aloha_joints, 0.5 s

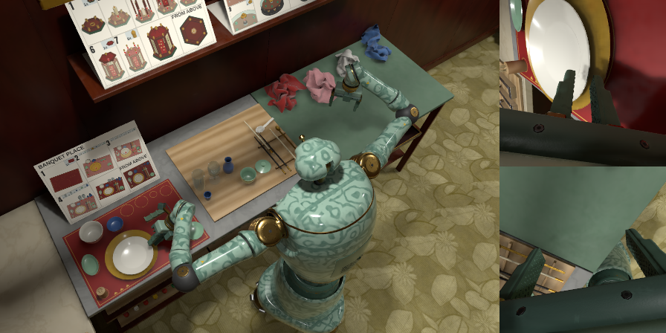R joints 136 80 -91 112 -136 151 -158, 413 -416 233, 1 0 -100, -76 -66 -1, 99. L joints 131 91 -131 124 82 -122 68, 405 568 47, 10 70 -70, -12 -69 -71, 20. Torso joints 196. Base. Camera -305 665 1627, 42 -33 -84, -58 -81 3
[2.283, 1.596, -2.292, 2.165, 1.434, -2.128, 1.194, 0.18, 2.376, 1.400, -1.594, 1.963, -2.378, 2.636, -2.757, 0.90, 0.196, 0.000, 0.000, 0.000]

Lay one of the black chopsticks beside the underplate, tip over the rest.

[2.335, 1.474, -2.171, 2.269, 1.891, -2.434, 1.511, 0.56, 2.376, 1.400, -1.594, 1.963, -2.378, 2.636, -2.757, 0.90, 0.196, 0.000, 0.000, 0.000]
